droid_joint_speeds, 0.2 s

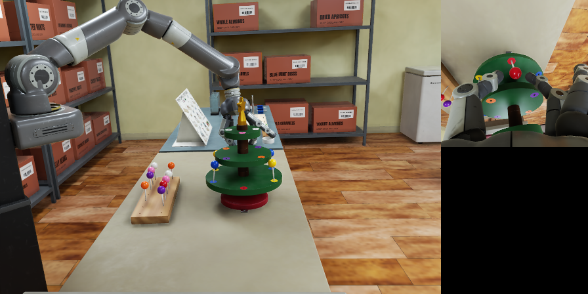R joints -5 60 -30 75 -3 58 12, 695 -224 179, -5 -27 -96, 69 -71 16, 45, tips 0 -35 176, 30 118 163, 0 33 178, -30 121 161. Torso joints 858. Base. Camera -308 -1205 580, 65 71 -28, 73 -68 -4

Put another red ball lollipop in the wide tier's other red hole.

[-0.23, -0.05, -0.13, -0.05, 0.01, 0.32, 0.41, 0.70, 0.000, 0.000, 0.000, 0.000, 0.007, -0.003, 0.000, 0.000, 0.000, 0.000, 0.008, -0.001, 0.000, 0.000, 0.000, 0.00]
